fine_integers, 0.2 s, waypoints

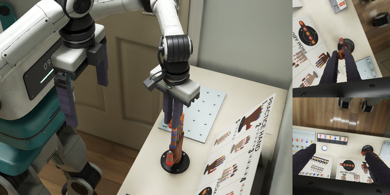R 360 -139 477, 0 0 -100, 0 100 0, 128. L 498 48 274, 0 0 -100, -96 30 0, 16. Base. Camera 729 -650 1094, -29 65 -70, 92 40 -1
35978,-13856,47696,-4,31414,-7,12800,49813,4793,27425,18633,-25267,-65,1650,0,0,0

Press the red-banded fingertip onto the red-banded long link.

35987,-13878,47689,-1,31417,1,12800,49783,4747,25725,18651,-25254,-67,44,0,-4,-1
